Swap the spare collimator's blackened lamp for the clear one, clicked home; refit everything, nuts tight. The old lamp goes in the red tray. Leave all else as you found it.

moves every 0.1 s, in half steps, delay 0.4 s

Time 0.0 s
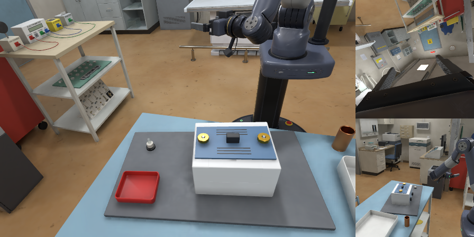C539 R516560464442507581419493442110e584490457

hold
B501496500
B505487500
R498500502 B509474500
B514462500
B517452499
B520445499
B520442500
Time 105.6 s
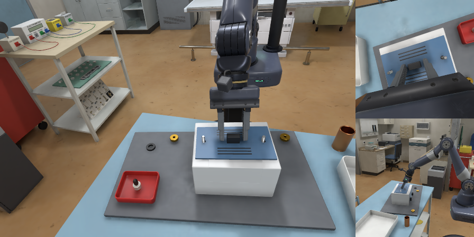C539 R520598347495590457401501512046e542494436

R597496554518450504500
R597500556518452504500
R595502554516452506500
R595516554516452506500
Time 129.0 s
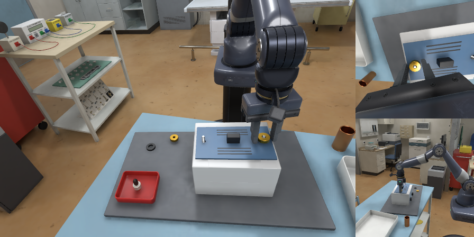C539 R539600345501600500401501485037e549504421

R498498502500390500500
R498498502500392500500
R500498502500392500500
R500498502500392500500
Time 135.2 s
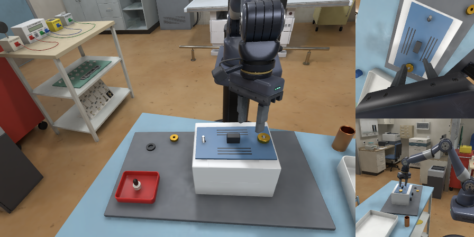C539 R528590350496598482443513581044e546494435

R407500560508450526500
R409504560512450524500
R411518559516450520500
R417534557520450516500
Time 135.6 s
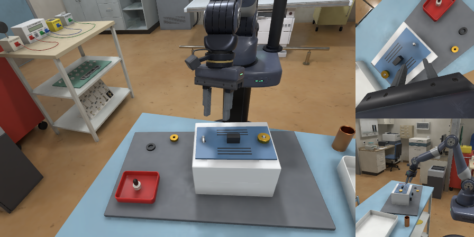C539 R509590362489594469416507553044e541488446

R435556547524450510500
R453576539530450502500
R474588526532450493500
R490588516530454490500
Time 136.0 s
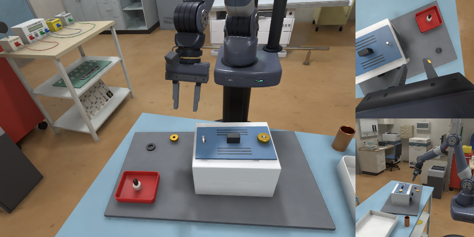C539 R489592375484595472402489518044e535488450

R500574510524462488500
R502556506518472490500
R502532504508484494500
R502518502
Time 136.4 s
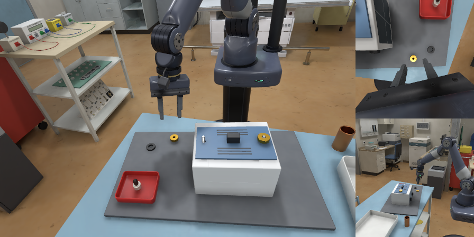C539 R478607383491599487403489478044e524495442

R502506502500500500500
hold
hold
hold
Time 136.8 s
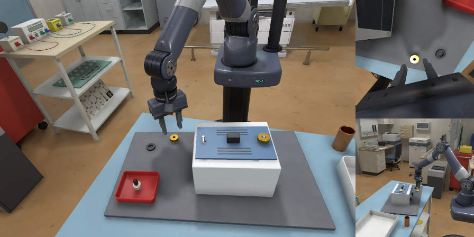C539 R478620384501600500410500456044e517505434

R500520500
R500542500
R500544502
R502534502500500502479
R502520502
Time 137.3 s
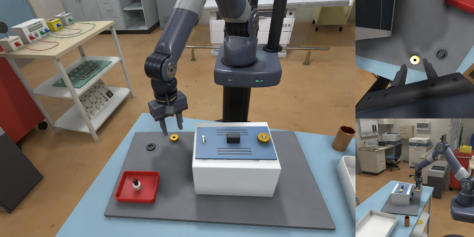C539 R479621384501600500410500456044e517505433

R500508502500500500500
hold
hold
hold
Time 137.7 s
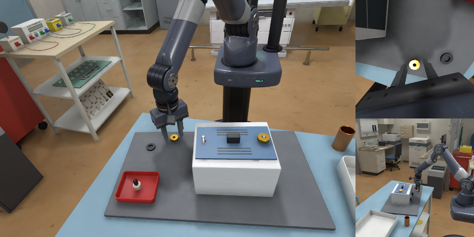C539 R478630384500600500410500456042e514510430

R502498500500500500494
hold
hold
R500498502
hold
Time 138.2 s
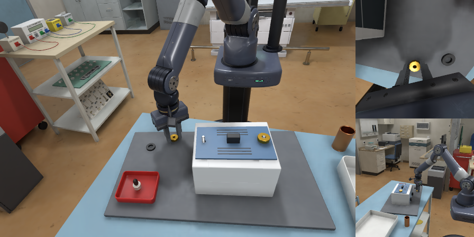C539 R478631384500600500410500456029e514510430

R500486502500498500500
R500462502500492500500
R500434502500484500500
R500408502500472500500
R504394498500466500500
R508390492500464500500
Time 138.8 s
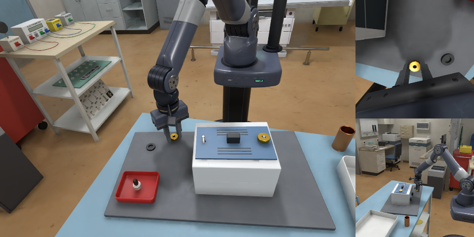C539 R479629384500600500411500455029e514510430

R518396476500462500500
R531412455500462500500
R545432435500462500500
R555460423500464498500
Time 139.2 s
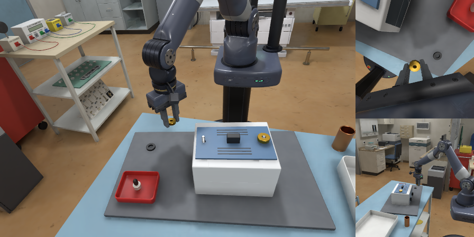C539 R479609384500600500422500437029e520501437

R559480415500464498500
R563492409498462500500
R557502419498466500500
R545510435498472500500
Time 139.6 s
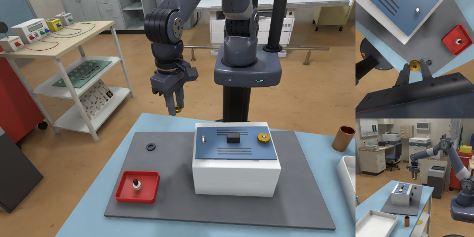C539 R486592373500600500443500418029e527497438

R529514460498480500500
R514514480500488500500
R502508496
hold
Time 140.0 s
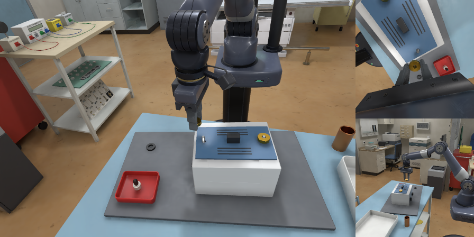C539 R499591354500600500467500406029e531503428

R500500502498500500500
hold
hold
R500500504
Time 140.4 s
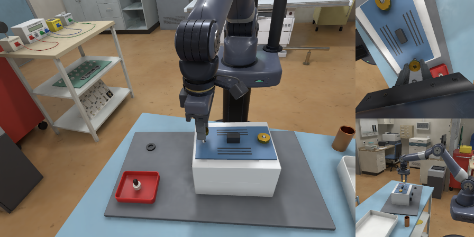C539 R502594350500600501474500403029e532507423

R500504504
R500508504
R500510502
R500510502
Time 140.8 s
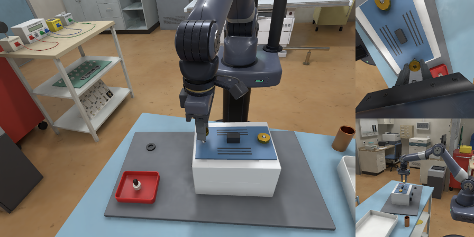C539 R502594350500600500474500403029e532506424

R500510502
R500510502
R500508502
R500504502
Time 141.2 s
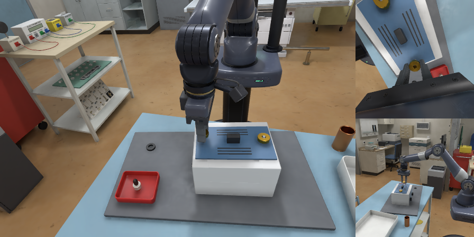C539 R502596350500600500474500403029e532507423

hold
hold
R500502502
R500506502500506500500
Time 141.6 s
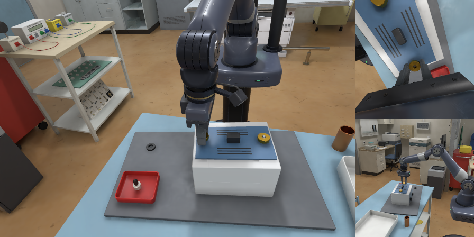C539 R502598350500600500474500403029e532508422

R500504502500546500500
R500504502500588500500
R500504502500608500500
R500504502500612500500
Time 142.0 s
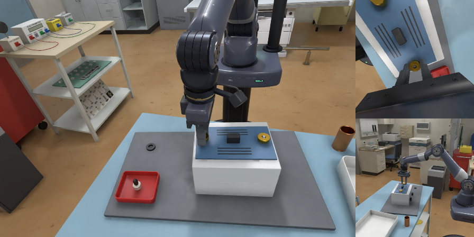C539 R502599350500600500474500404029e531508422

R500504502500612500500
R500504502500612500500
R500504502500612500500
R500504502500612500500
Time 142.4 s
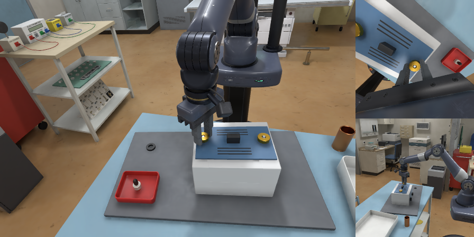C539 R502599350500600500421500439029e531508422

R500504502500612500500
R500504502502612500500
R500504502502612500500
R500504502500612500500
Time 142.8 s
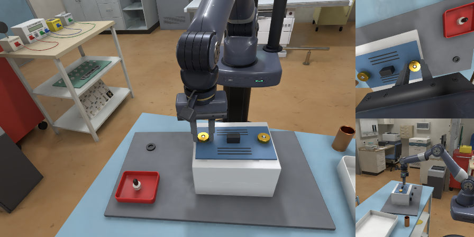C539 R502599350500600500402500518029e531508422

R500504502500612500500
R500504502500612500500
R500504502500614500500
R500504502500612500500
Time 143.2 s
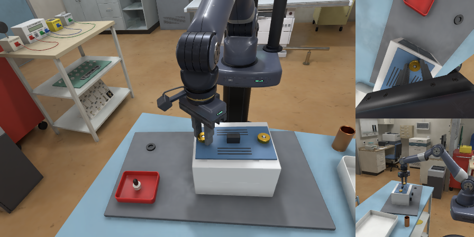C539 R502599350500600500447500585029e531508422

R500504502500614500500
R500504502502614500500
R500504502502610500500
R500504502500612500500
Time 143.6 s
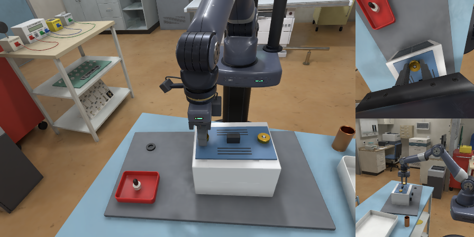C539 R502599350500600500537500593029e531508422

R500504502500614500500
R500504502502602500510
R500504502502558500508
R500502502500504500500
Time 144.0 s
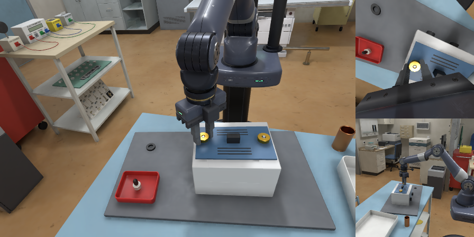C539 R502599350500600500590500544029e531508422

R500498502498448500500
R500498502498408500500
R500498502500392500500
R500498502500390500500
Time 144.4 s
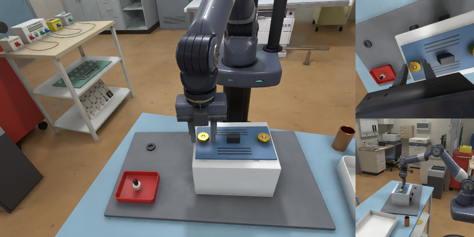C539 R502600350500600500599500490039e531508422

R500498502500388500500
R500498502498390500500
R500498502498388500500
R500498504500388500500
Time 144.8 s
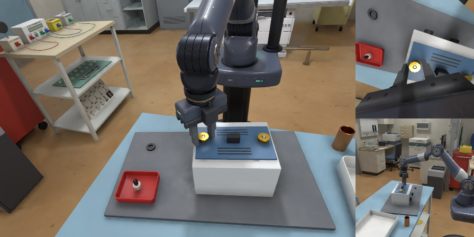C539 R502600350500600500584500554037e531508422

R500496502500390500500
R500496502500388498500
R500498502500390498500
R500500502500390500500
